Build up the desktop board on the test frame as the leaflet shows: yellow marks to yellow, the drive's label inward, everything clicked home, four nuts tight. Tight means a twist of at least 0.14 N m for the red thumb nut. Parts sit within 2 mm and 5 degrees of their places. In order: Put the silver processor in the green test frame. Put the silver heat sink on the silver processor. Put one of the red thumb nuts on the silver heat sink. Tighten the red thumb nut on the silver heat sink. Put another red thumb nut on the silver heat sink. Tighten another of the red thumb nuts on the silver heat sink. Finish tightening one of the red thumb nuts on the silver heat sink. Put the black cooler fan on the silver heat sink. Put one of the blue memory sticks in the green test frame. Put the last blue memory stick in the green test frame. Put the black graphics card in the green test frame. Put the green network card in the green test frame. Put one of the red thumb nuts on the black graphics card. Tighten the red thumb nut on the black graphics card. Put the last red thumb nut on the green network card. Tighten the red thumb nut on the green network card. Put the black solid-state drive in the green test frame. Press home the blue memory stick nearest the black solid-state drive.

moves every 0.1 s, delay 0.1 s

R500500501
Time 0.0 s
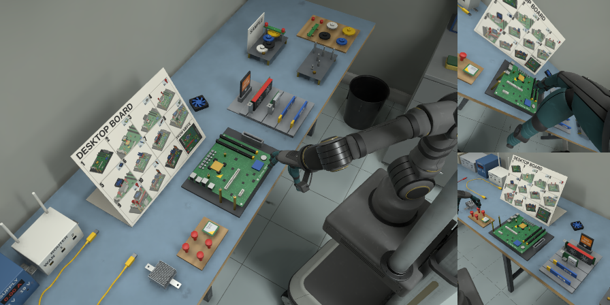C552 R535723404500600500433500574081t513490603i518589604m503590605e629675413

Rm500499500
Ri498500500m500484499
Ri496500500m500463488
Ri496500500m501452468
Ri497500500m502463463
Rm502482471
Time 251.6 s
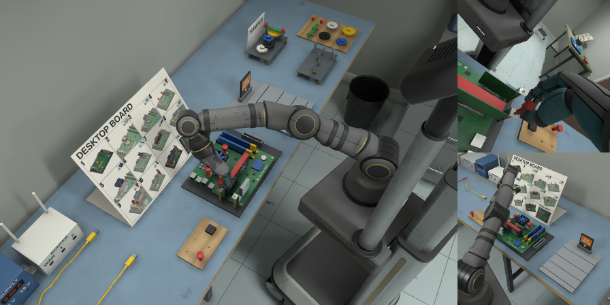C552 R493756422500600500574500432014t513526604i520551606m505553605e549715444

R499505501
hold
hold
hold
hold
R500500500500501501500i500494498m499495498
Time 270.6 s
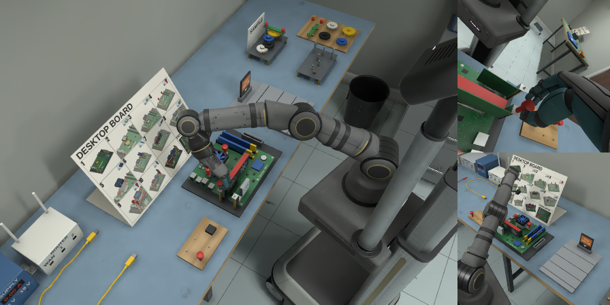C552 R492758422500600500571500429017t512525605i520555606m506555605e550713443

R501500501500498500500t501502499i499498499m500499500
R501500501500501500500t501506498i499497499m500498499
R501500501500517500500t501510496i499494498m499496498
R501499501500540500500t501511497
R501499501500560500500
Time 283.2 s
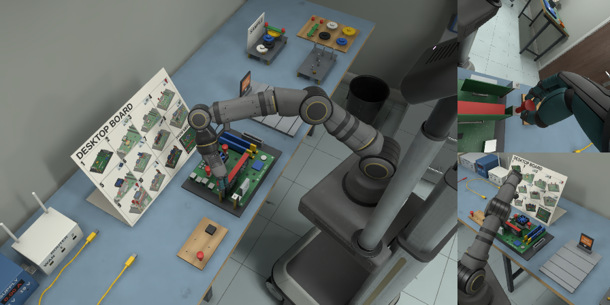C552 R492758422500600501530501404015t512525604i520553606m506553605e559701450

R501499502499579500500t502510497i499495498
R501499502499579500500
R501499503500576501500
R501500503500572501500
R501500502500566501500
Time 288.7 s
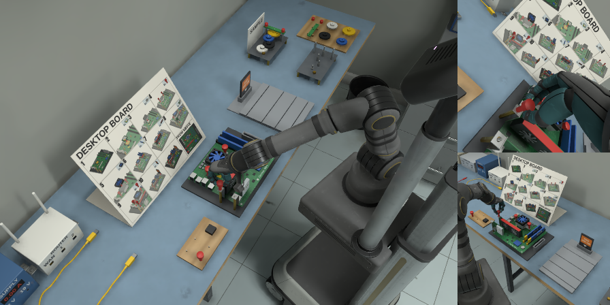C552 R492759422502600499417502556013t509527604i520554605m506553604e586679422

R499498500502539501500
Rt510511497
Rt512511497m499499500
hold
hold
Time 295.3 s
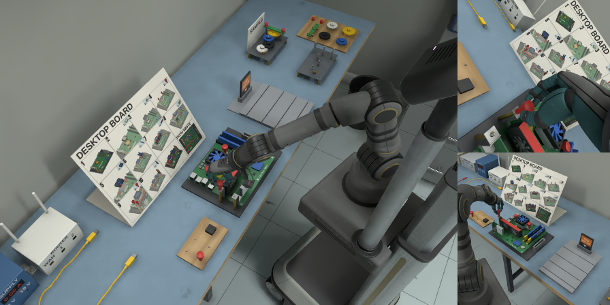C552 R492758422500600501403500525015t513525604i520552605m505553605e589678427

R501499501499517500500t502519493m499491496
R500499501499526500500t502519493i498490497
R500499501500530500500
R500499502500532500500t504520492m500490496
R501499502501533500500t506523491i498489496m500488495
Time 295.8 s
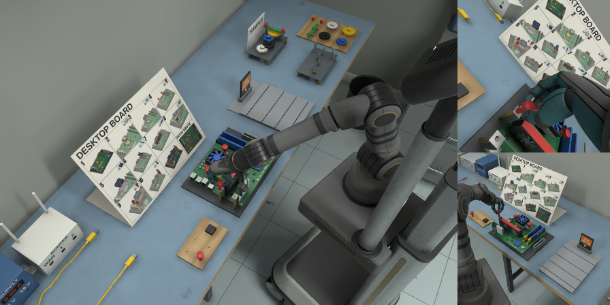C552 R492758422500600500410500545013t510527603i520551605m504553604e588679424

R501499502501533500500t508525489i497487495m500487494
R501500502501533500500t509526489m500486494
R501499502500533500500
R502499502500533500500t511525489
R502499502500526500500t513525489
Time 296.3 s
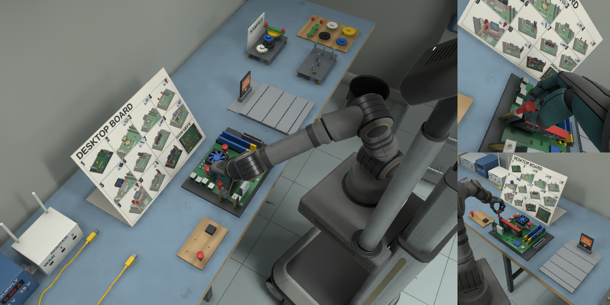C552 R492758422500600500437500578011t506528603i520550605m505553605e582682418

hold
Rt516525489
hold
Rt517525489m499485493
Rt518525488i497488495
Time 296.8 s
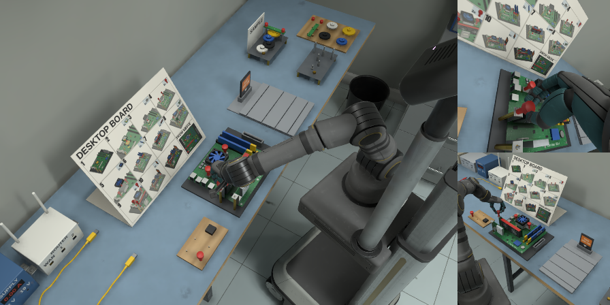C552 R492758422500600500456499590011t505528603i520550605m506553605e579684415

Rt514522491i498490496m499487494
Rt507510498i499496499m499495498
R501499501500499499500t499500500i500499500m499500500
Rt499499500i499500500m499502500
R501500501t499498500i499501500m500502500
R501500501499499500500t500498500i499502500m500503500
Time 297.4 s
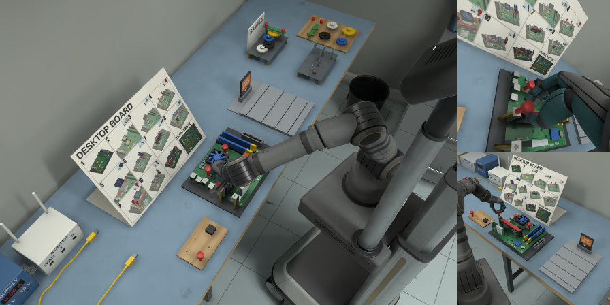C552 R492758422500600501455500589014t504527603i521552605m506554605e579684415

Rt501495500i500504499m500504500
Rt505494501i500505499m500504500
R500500501500500500500t506495501i500506499
R500499501t506498501i500503500
R500491501t504499501i500501501
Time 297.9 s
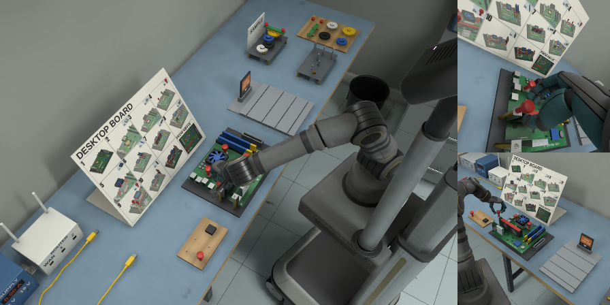C552 R492758422500600500455500589025t508521604i520558605m506558605e579684416

R500481500500499500500t503498500i500501501m499501500
R498474492500491500500
R495472480500480500500
R490484466500466500500m500501500
R487501454500455500500
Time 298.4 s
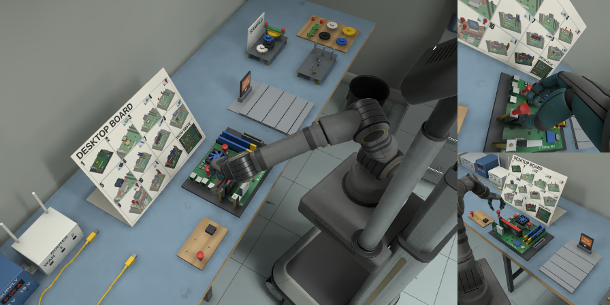C552 R492752420500600500448500586028t512519604i520560605m505560605e581683417

R485516447500448500500
R484524443499445500500
R484527441499443500500
R483528441499442501500
R483529441499442501500
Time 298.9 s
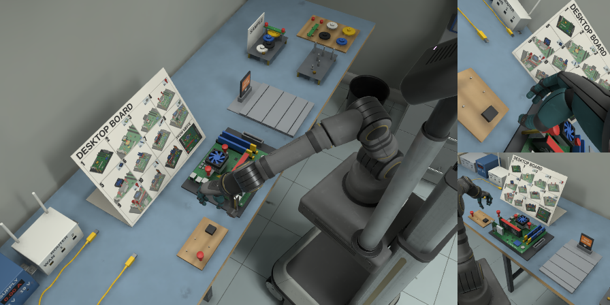C552 R486756400501600501407501537029t512518604i520560606m505560605e581683417

R483529441499443501500
R484526447498448501500
R486521455498455501500
R490513469498469501500
R494507483498482501500
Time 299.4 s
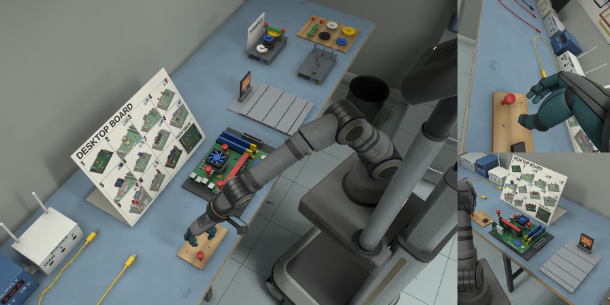C552 R480767378501600502406501466029t512518604i520560606m505560605e568690421

hold
hold
hold
hold
R501507501
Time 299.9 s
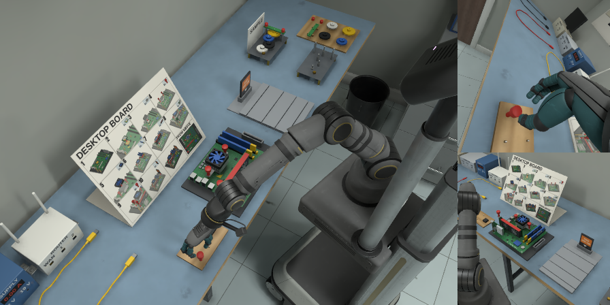C552 R478769374500600501413500452029t512518604i520560606m505560605e564693424

R501514500
R501520500
R500520500t500502500i500496500m500497500
R500518501t500504500i500494500m500495500
R500514502
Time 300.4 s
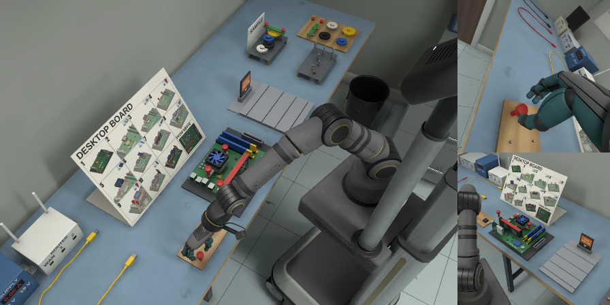C552 R478774374500600500413500452028t512519604i520559606m505560605e562694423

Rt500504501i500494500m500495500
R501504501i500494500m500495500
Rt500504500i500494500m500495500
Rt500500499i500499500m500495500
Rt500500499m500495500
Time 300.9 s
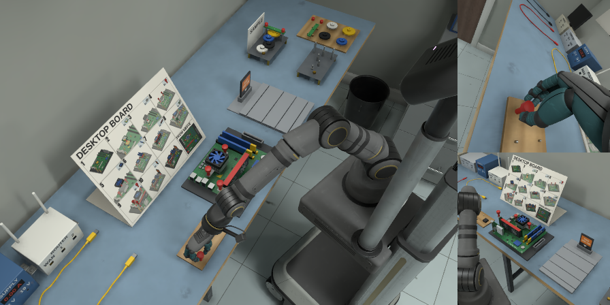C552 R478778374500600500412500452017t512523605i521551606m505552605e561696423

Rt501506499i499496499m500499499
Rt501512498i499493498m500498498
Rt501513497i499493498m500498498
R500498501m500496498
R500489501
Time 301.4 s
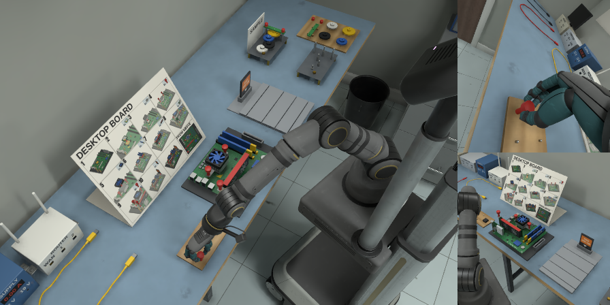C552 R478778374500600500413500452014t512524604i521551606m505551605e561696423

R501479503500497500500i498493497
R506471511500485499500
R512468520500471499500t502511497
R517471529499457499500t502512497i498492498m500495498
R520475534499448500500t502513497m499494498
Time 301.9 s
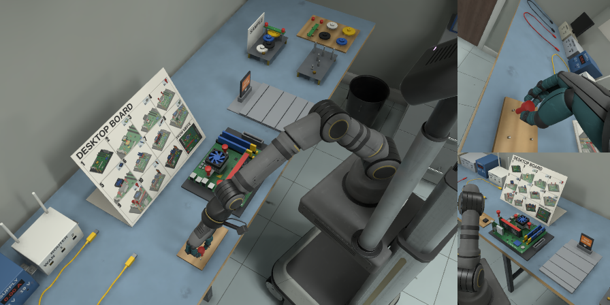C552 R479772376501600501419501442014t512524604i521550605m505551605e562694429

R521478536498444500500t502514496i498491497
R521480537498442500500
R521481538498442500500
R522482539498441500500
R523484539498441499500
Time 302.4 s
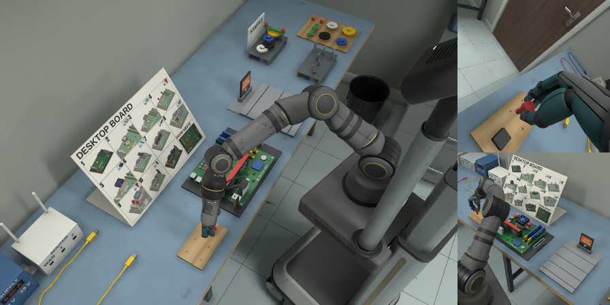C552 R487764388500600501476501403014t512524604i520550606m505551605e559701450

R523485539499441499500
R523485539499442499500
R523485538500442499500
R524486538500442499500
R523487537501443499500
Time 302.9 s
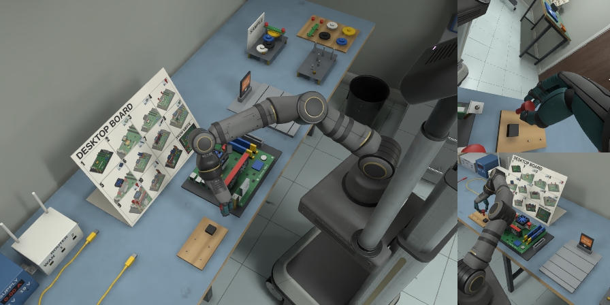C552 R496758403499600500551500414014t512524604i520550606m504551605e554710451

R521492534501448499500
R517497528501457498500
R512500519500471498500
hold
hold
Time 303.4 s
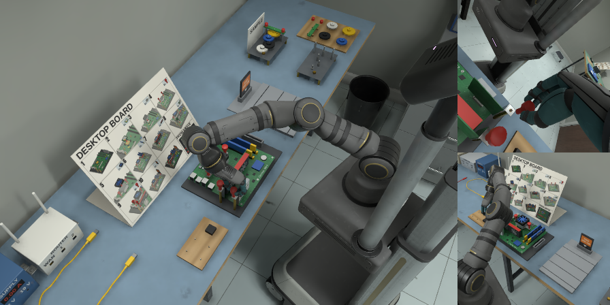C552 R503755414500600500592500461014t512524604i520550606m504551605e551712448

R502500502501497500500
hold
R501499501
hold
R500500501
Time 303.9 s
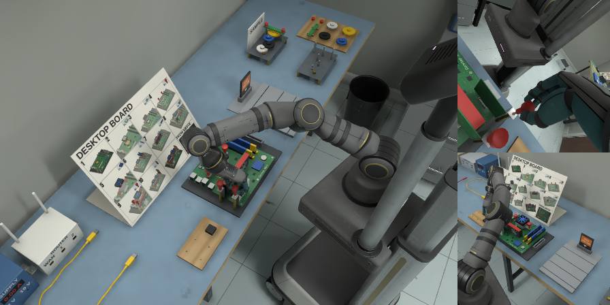C552 R504755415500600500594500467014t512524604i520550606m504551605e551712447

R500501502
R500502502
R500502502
R501504502
R501505501
R501505501
